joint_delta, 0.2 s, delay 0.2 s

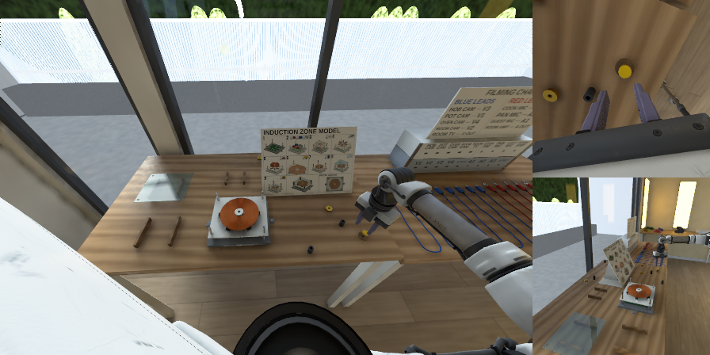R joints 68 92 -94 107 -89 86 69, 707 -128 72, -1 0 -100, -52 -85 0, 38. Torso joints 669. Base. Camera 245 36 626, 66 32 -68, 44 -90 0

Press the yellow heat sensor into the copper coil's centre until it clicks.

R503499496475496497472500
